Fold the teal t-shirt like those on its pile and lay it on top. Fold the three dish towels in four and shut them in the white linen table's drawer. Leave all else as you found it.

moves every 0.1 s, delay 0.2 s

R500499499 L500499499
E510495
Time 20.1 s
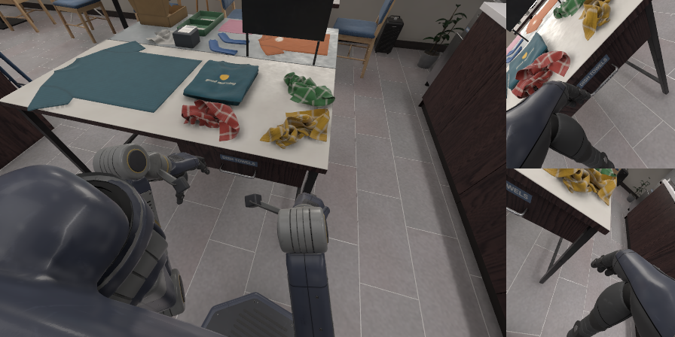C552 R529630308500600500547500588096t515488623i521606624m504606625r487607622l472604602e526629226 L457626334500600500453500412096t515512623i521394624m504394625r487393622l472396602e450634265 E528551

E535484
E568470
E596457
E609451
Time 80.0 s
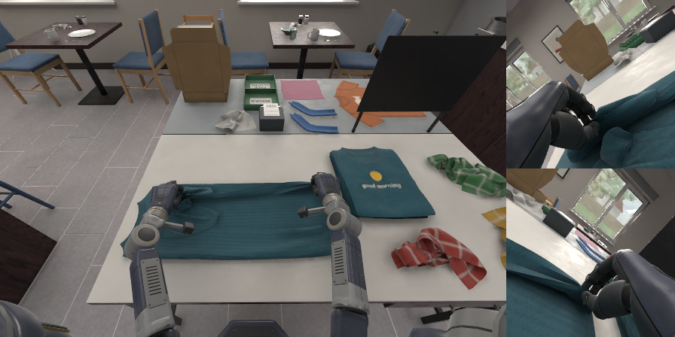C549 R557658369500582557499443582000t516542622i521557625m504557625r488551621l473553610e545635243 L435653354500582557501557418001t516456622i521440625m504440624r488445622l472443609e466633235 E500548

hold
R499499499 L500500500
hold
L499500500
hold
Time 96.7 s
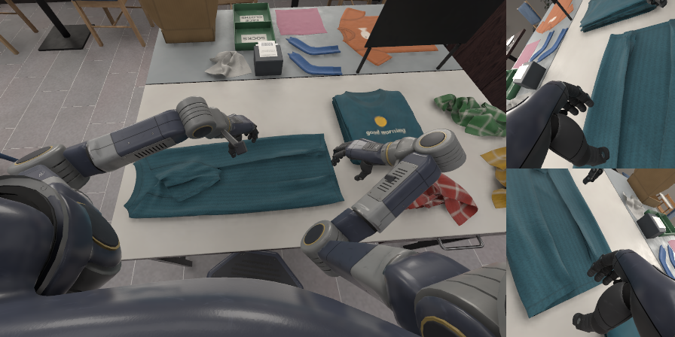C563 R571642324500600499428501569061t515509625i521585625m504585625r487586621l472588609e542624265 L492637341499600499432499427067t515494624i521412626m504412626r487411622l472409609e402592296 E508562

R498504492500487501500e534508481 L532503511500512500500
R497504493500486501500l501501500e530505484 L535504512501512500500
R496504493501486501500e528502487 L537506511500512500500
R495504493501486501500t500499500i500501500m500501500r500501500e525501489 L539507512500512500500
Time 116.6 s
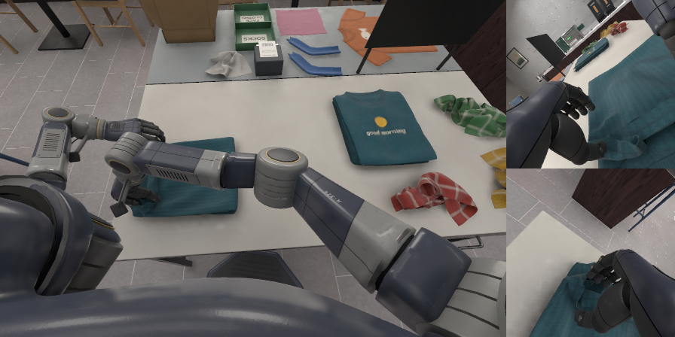C563 R422647300521598501402521496052t515514624i521580625m504581625r487581622l472583609e513588291 L418646345542590506411543485051t515486624i521420625m504420625r487420622l473417609e396603271 E508562

hold
hold
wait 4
R502499500500500503500 L501498499500500502500e496497499
R503500501500500507500 L501497499500500503500e496496498
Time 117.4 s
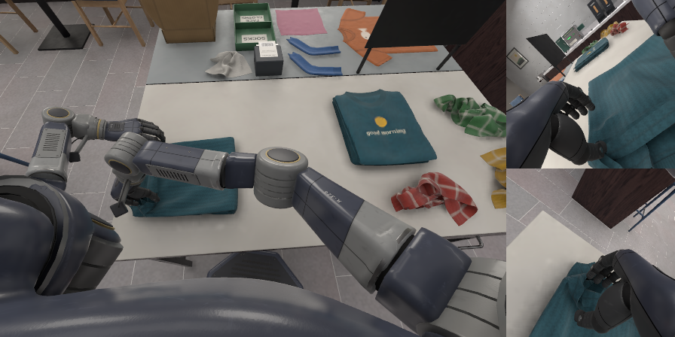C563 R422647300521598501402521496052t515514624i521580625m504581625r487581622l472583609e513588291 L418646345542590506411543485051t515486624i521420625m504420625r487420622l473417609e396603271 E508562

R505500503500500512500 L502496499500500505500
R506500504500500515500 L502494500499500506500
R505501503499500516500 L502492501499500506500
R504502502499500516500 L502491501499500506500
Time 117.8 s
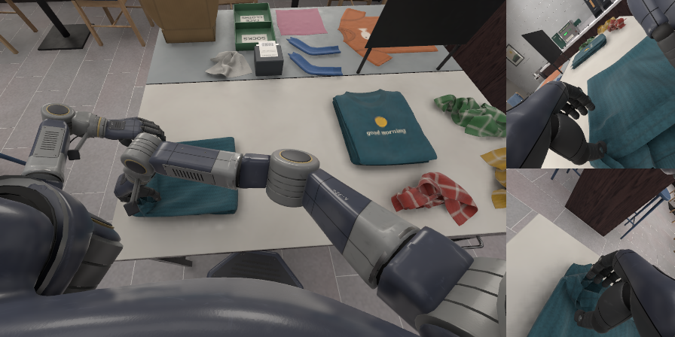C563 R422647301508600500400508496052t515514624i521580625m504581625r487581622l472583609e519592293 L418645345537593506408537485051t515486624i521420625m504420625r487420622l473417609e395602270 E508562

R503504502500500516500 L501490501499500506500
R503505502500500516500 L501488502500500506500
R502506502499500516500 L501485504500500507500
R501508502499500515500 L502482506499500507500t500501500i500499500m500499500r500499500l500499500
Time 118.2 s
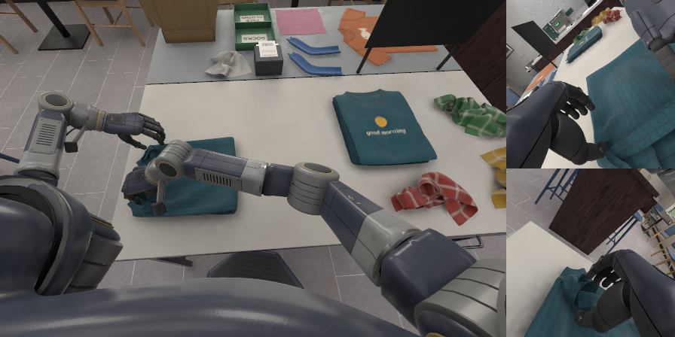C563 R422648303486599500401486496052t515514624i521580625m504581625r487581622l472583609e531602291 L418642346529595504406530485051t515486624i521420625m504420625r487420622l473417609e393600269 E508562

R497508500500500511500 L502483506499500507500
R493506499500500507500 L502486506499501506500t500503500i500497500m500498500r500497500l500498500
R486503498500500504500 L501490504499501504500m500498500
R480501497 L501493503500501503500t500503500i500497500m500497500r500497500l500498500e497491507
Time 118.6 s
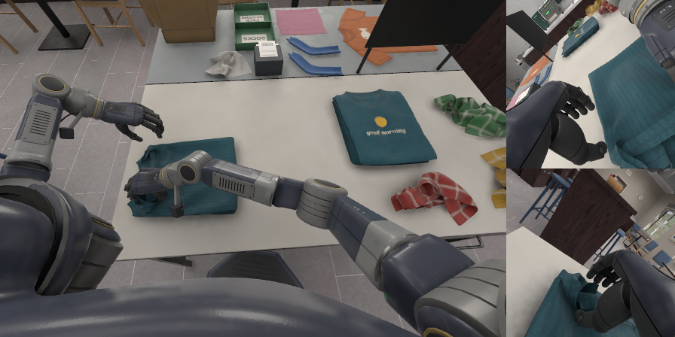C563 R421652304465594499407465496052t515514624i521580625m504581625r487581622l472583609e537610286 L417635349518598503403518484053t515487624i521419625m504419625r487419622l473416609e390596272 E508562

R476500497 L501494502500501503500l500498500
R474499497 L502495502500502502500t500503500i500497500m500497500r500497500l501500501
R473499497 L503495501500502502500l500500501
R474499497 L503495501500501502500t501503500i500497500m500497500r500497500l500497500
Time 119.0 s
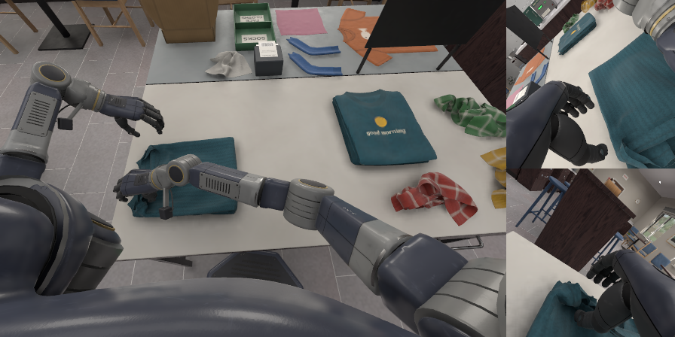C563 R411653303463593498407463496052t515513624i521580625m504581625r487581622l472583609e530608285 L418632351513599502402513486059t514490624i521416625m504416625r487416622l472413609e389592274 E508562

R479499497 L503495500500501503500
R484499498t500499500i500501500m500501500r500501500l500501500 L503495500500502503500t500503500i500498500m500497500r500498500l500497499
R491496498500502499500 L504494500500502503500t500502500
R496493497500504497500t500497500i500502500m500502500r500502500l500502500 L504493499499501503500t500502500i500498500m500498500r500498500l500498499
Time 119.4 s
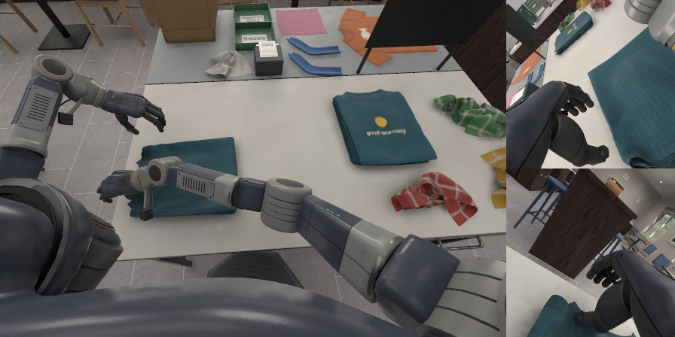C563 R401653302463593498407463496052t515513624i521580625m504581625r487581622l472583609e517602283 L418631352509600502401510489065t515493624i521413625m504413625r487413622l472410609e389591276 E508562

R498487496501505496500i500502500m500502500e499488511 L504493499499501503500
R499480495500505495500t500497500i500503500m500503500r500503500l500503500 L505493499500501503500t500502500i500498500m500498500r500498500l499496499
R499475495500506495500 L505492499500501503500
R499473494500506495500t501498500i500503500m500502500r500503500l500502500 L505492499500501504500t500502500i500498500r500498500l499496499
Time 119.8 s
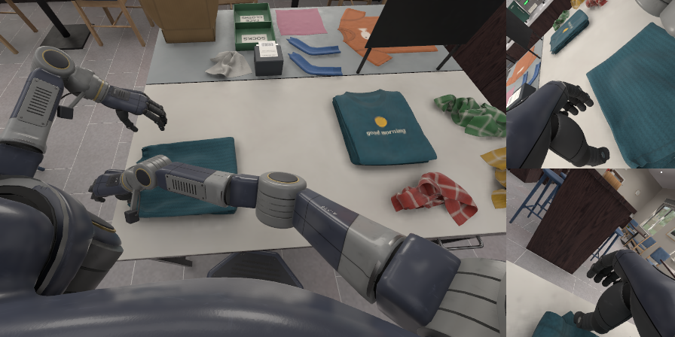C563 R398650301466594500406466501056t514511624i521582625m504582625r487583622l472585609e514598284 L419628352506600500401506490069t515495624i521411625m504411625r487411622l473412609e389589278 E508562

R501477495500505496500 L505493499500501503500i500499500
R501482496500503498500i500501500m500501500 L504495499500501502500
R501490497499501499500t500499500 L502497499
hold
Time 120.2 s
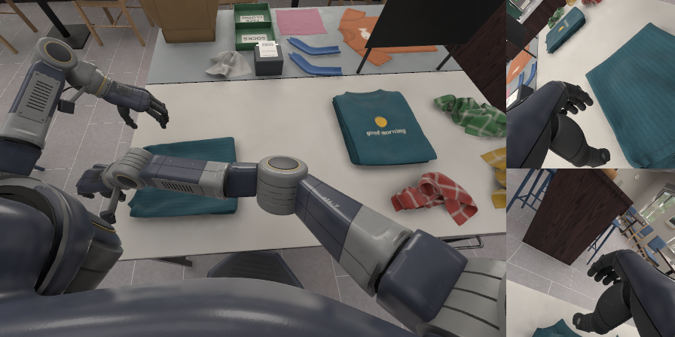C563 R398639300474596503404473509061t515509624i521586625m504585625r487586622l472588609e514592289 L421625352500600500400500492072t515497624i521410625m504410625r487409622l472408608e388587279 E508562

R501499498500500500500
hold
hold
B500501499
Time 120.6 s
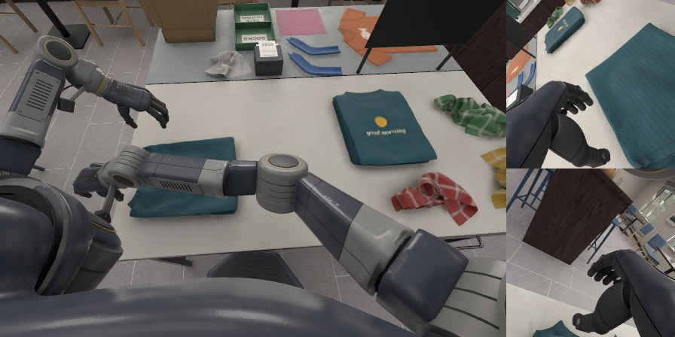C563 R398637299474597503404474510062t515508624i521586625m504585625r487586622l472588609e514591289 L421625352500600500400500492072t515497624i521410625m504410625r487409622l472408608e388586279 E508562

B495506491
B488515476
R499500498 B480526459
B474536447
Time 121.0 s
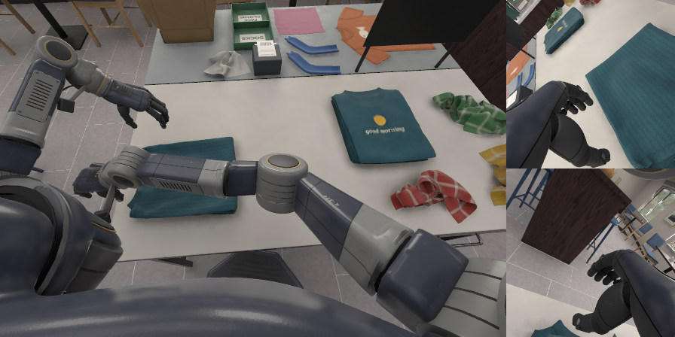C563 R397637299474597502404474510062t515508624i521586625m504585625r487586622l472588609e513591289 L421625352500600500400500492072t515497624i521410625m504410625r487409622l472408608e387586278 E508562

B470542438
B469544435
B470543436
B474539442
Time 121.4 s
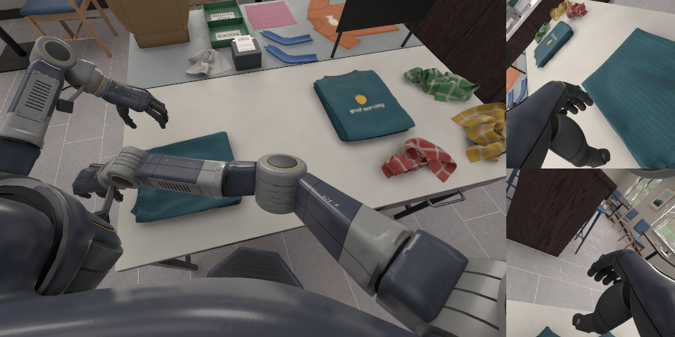C563 R397638300474597503404474509062t515508624i521586625m504585625r487586622l472588609e514591292 L421625352500600500400500492072t515497624i521410625m504410625r487409622l472408608e389586278 E508562

B479531453
B485521467
B492510484
hold
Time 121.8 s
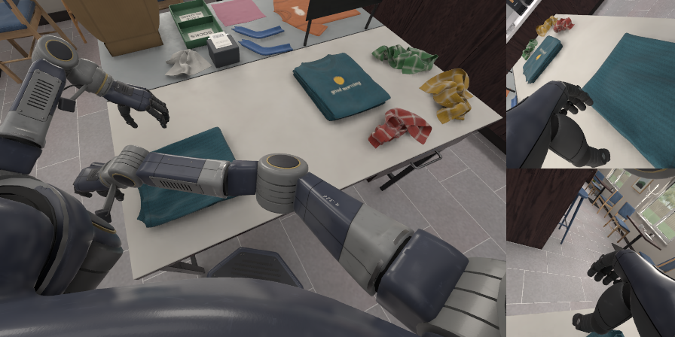C563 R398638300474597503404474510062t515508624i521586625m504585625r487586622l472588609e515591291 L422625353500600500400500492072t515497624i521410625m504410625r487409622l472408608e390586280 E508562

hold
hold
L499499498
hold
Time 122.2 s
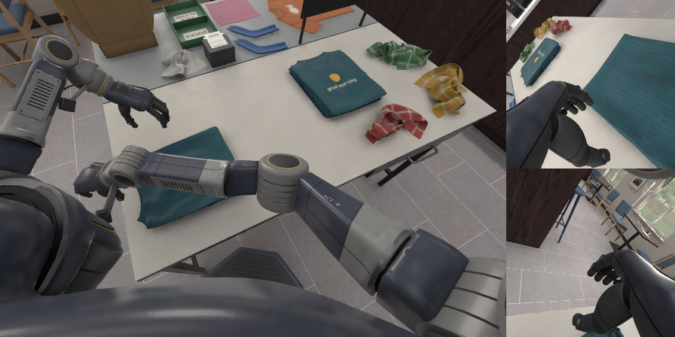C563 R398637300474597502404474510062t515508624i521586625m504585625r487586622l472588609e514591290 L422625353500600500400500492072t515497624i521410625m504410625r487409622l472408608e388586280 E508562

hold
hold
hold
hold
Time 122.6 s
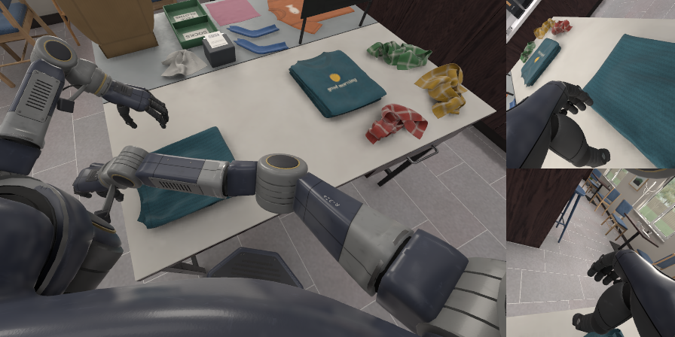C563 R398638300474597503404474510062t515508624i521586625m504585625r487586622l472588609e514591289 L421625352500600500400500492072t515497624i521410625m504410625r487409622l472408608e389586279 E508562

R507497498500504500500 L502499499
R514495498499508499500 L502499500500499500500
R522494498498511497500 L504499501
R528493497498514497500t500499500i500501500m500501500l500501500 L506500502500499500500
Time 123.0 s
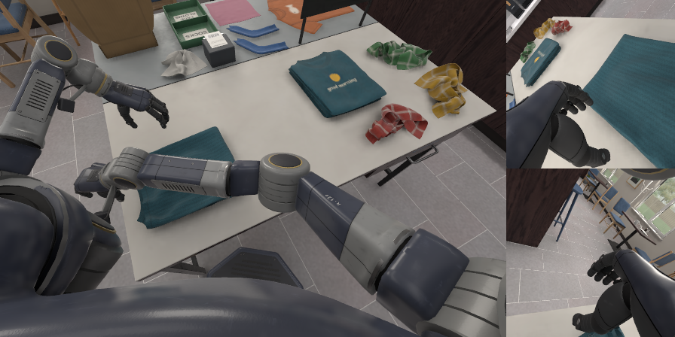C563 R400637299475597503404474514062t515508624i521586625m504585625r487586622l472588609e515591290 L421625352500600500400500492072t515497624i521410625m504410625r487409622l472408608e388586279 E508562

R530492497498516497500 L507500502500498500500
R529493498497517497500 L507500502500498500500
R528494498497517497500l501500500 L506501502501498500500
R528494498498517497500t500499500m500501500r500501500 L506501502
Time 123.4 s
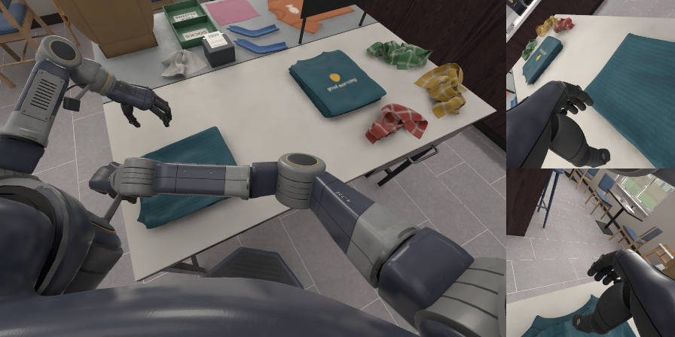C563 R410634299479598505408478532063t515508624i521586625m504586625r487586622l472589609e523596293 L423625353500600500400500490072t515497624i521410625m504410625r487409622l472408608e389587280 E508562

R527495498498516497500e509505500 L507501502500498500500
R527496499497516496500 L508501503r500501500
R527496500497516496500 L508502503500499500500
R526496500497516497500i500501500l500501500 L507502502500498500500
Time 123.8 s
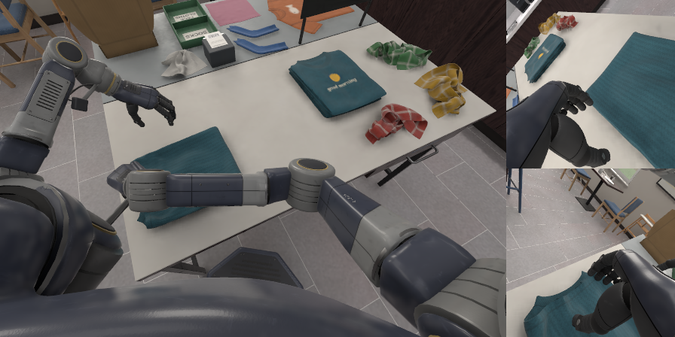C563 R423632299485599506420484557065t515507624i521586625m504587625r487587622l473589609e529600293 L426626355500600500401500487072t515497624i521410625m504410625r487409622l472408608e389588281 E508562

R525497500497516497500 L508502502
R525498501498516496500t500499500m500501500r500501500 L508502502500498500500
R524498502498516496500 L508502503
R523499502497517496500e499500500 L509502503501498500500t500499500
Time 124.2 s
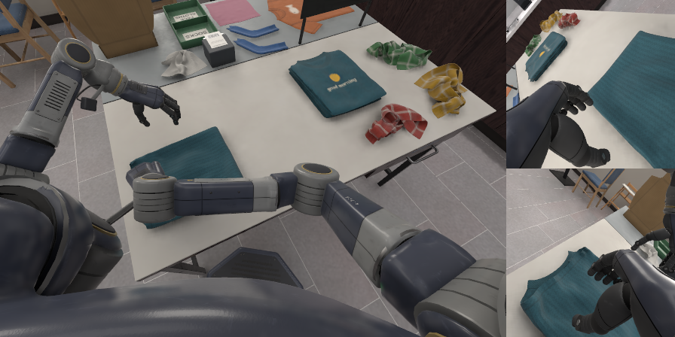C563 R435630300490599505436490576065t515507624i521587625m504587625r487587622l473589609e532603291 L429627357500600500401500485072t515497624i521410625m504410625r487409622l472408608e391588282 E508562

R522499503497516496500e499499501 L509503503i500501500m500501500
R521499505498516497500t500499500i500501500e499500500 L509503502500499500500
R521499505498516497500 L509502502500498500500
R520499506498516497500 L509502503500498501500
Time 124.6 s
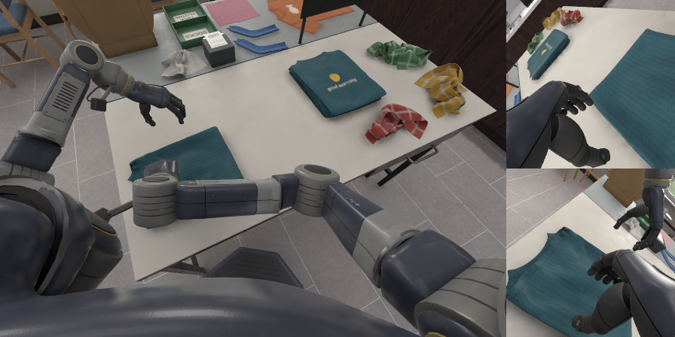C563 R445630301496600502457496590066t515506624i521587625m504588625r487588622l473589609e532603291 L433629359500600500402500482071t515496624i521410625m504410625r487409622l472408608e392589283 E508562

R519500507498516498500 L510503503500498501500
R519501507498517499500m500501500r501501500l500502499 L510503503
R519501507499517500500 L511503503500498501500
R519502507500516500500r500501500 L511504502
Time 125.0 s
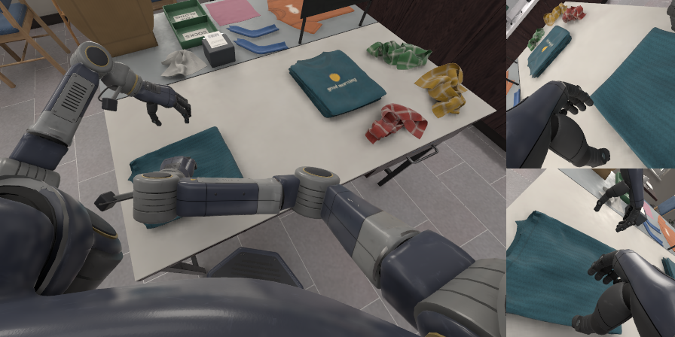C563 R453630305499600499481500598067t515506624i521588625m504588625r487588622l473589609e532604290 L436630360499600500402499479071t515496624i521410625m504410625r487409622l472408608e393590285 E508562

R519502507499516500500l499503499 L512504502500498501500e502499504
R518503507499517500500t500499500i500501500 L512505502500498501500
R518505507499517500500 L512505502500498501500
R518506507499516500500 L512506503500498501500
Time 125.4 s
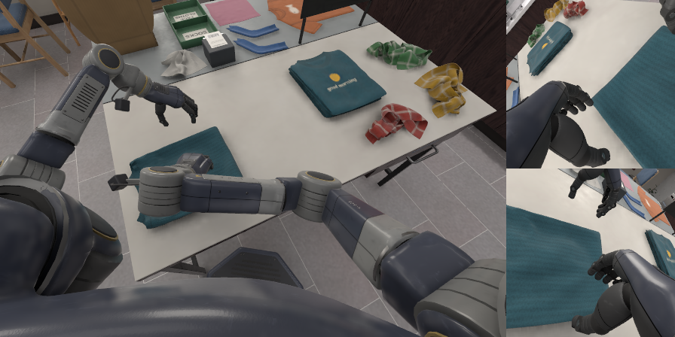C563 R461631308499600498506502600068t515506624i521588625m504588625r487589622l473588610e534606289 L441632362498600499403498477071t515496624i521410625m504410625r487409622l472408608e394591287 E508562

R518506507499516500500e504502500 L513506503500498501500
R516505507500516501500m500501500r500501500e505495507 L513506502
R515506506500516501500e509476525 L513506502500498501500
R517508506499517500500e511470529 L513507502
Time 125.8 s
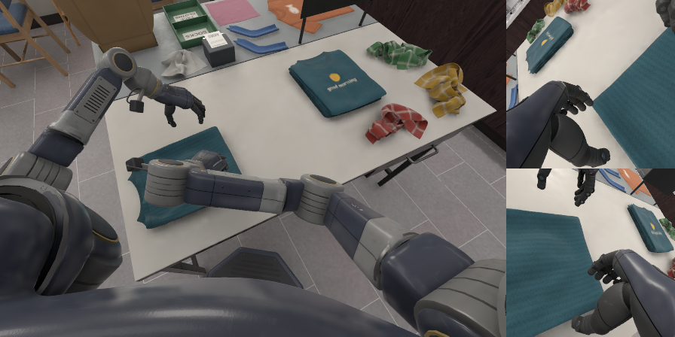C563 R469634312498600497531504595069t515505624i521589625m504588625r487589622l473588609e535608288 L446635364497600499404496474071t515496624i521410625m504410625r487409622l472408608e396591289 E508562

R519509508499517500500e509476521 L514507502500498501500
R517509506499516500500l500503499e507483514 L514507502
R516509506499516500500e505487510 L515507502500498501500
R516509506499517500500e505492506 L515508502
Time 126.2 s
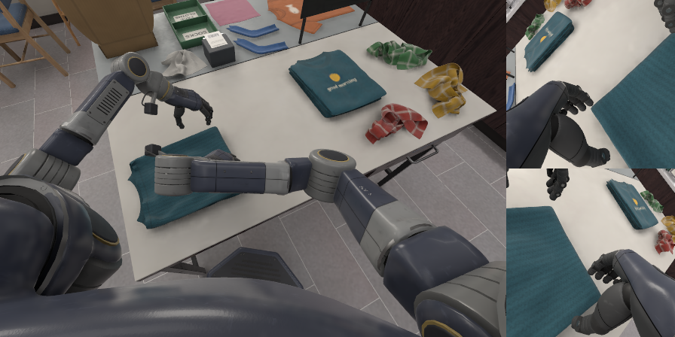C563 R475637315496600497552504586069t515505624i521589625m504589625r487590622l473588609e539598297 L451639365495600498404495471071t515496624i521410625m504410625r487409622l472408608e398593291 E508562

R515510506498517500500e505495504 L515508502500498501500
R515510505499516500500t500499500i500501500e505497503 L515508502
R512508504499513501500e504499501 L513506502500499501500
R509506503499510501500e503500500 L509504501501499501500
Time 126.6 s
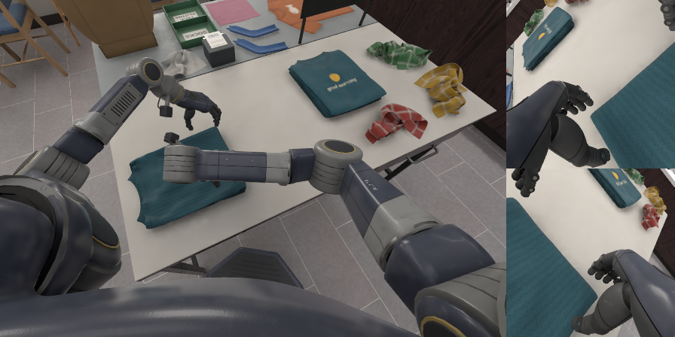C563 R481642318495600496572506569069t515505624i521589625m504589625r487590622l473590609e541595300 L457642366494600498405494469071t515496624i521410625m504410625r487409622l472408608e401594293 E508562

R505504501500505500500 L505502500
R502501499
hold
hold
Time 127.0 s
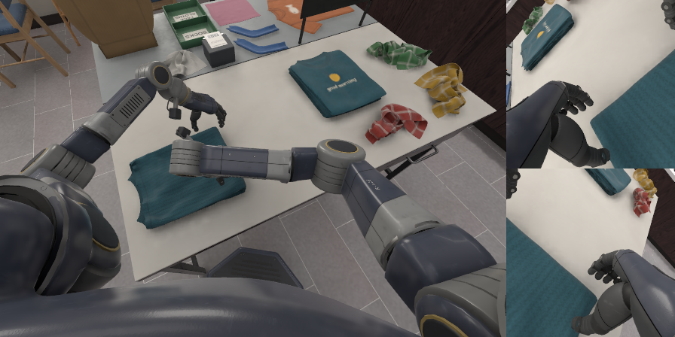C563 R485645320494600496581507558070t515504625i521590625m504589625r487590622l473590609e543595300 L461645367493600498406493467071t515496624i521410625m504410625r487409622l472408608e403594295 E508562

hold
hold
L501499498
R500500499
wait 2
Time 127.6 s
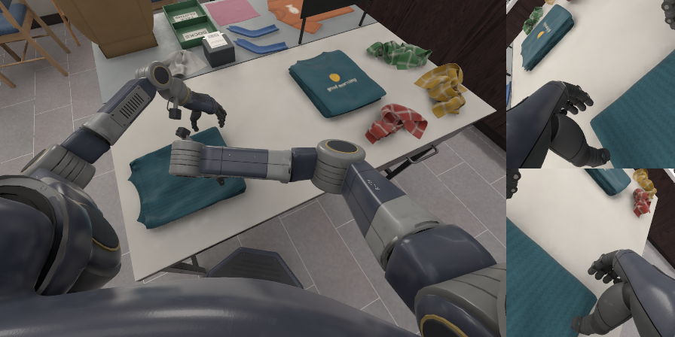C563 R485645320494600496581507558070t515504625i521590625m504589625r487590622l473590609e543595300 L461645367493600498406493467071t515496624i521410625m504410625r487409622l472408608e403595295 E508562

hold
R502502499 L503502499
R504505498 L506505498
R506508498 L508508497
R506510498 L508510496
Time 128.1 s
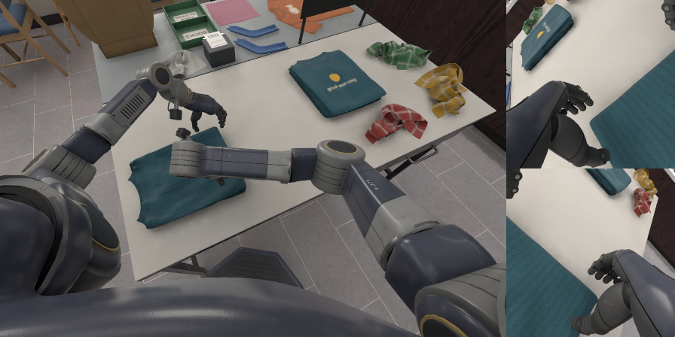C563 R485645320494600496581507558070t515504625i521590625m504589625r487590622l473590609e543595300 L461645367493600498406493467071t515496624i521410625m504410625r487409622l472408608e403595295 E508562

R505512498 L507512496
R504513499 L505513497
R502513499 L503513499
R501513499 L501513499
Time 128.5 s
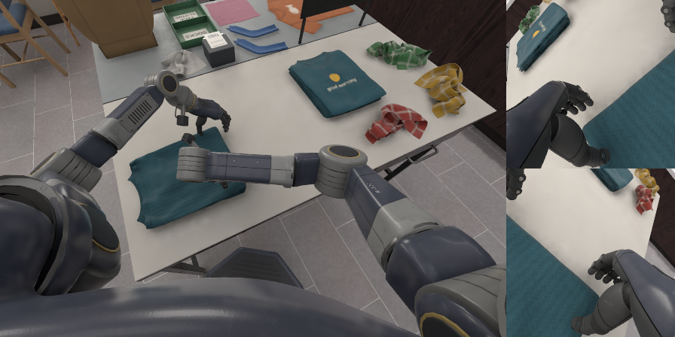C563 R487651319494600496581507558070t515504625i521590625m504589625r487590622l473590609e545597299 L465651366493600498406493467071t515496624i521410625m504410625r487409622l472408608e405597294 E508562

R501511499 L501511499
R501508499 L501507499
hold
hold
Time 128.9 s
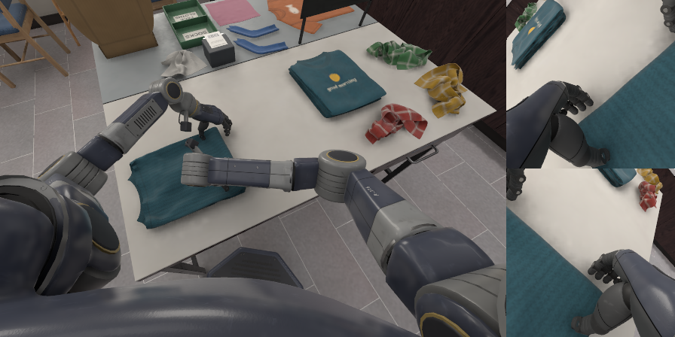C563 R488656319494600496581507558070t515504625i521590625m504589625r487590622l473590609e545600297 L465656366493600498406493467071t515496624i521410625m504410625r487409622l472408608e407600294 E508562

hold
R501500499 L500500499
R501502499 L500502499
R501504499e499498502 L501504499
R500504499 L501504499e500499502
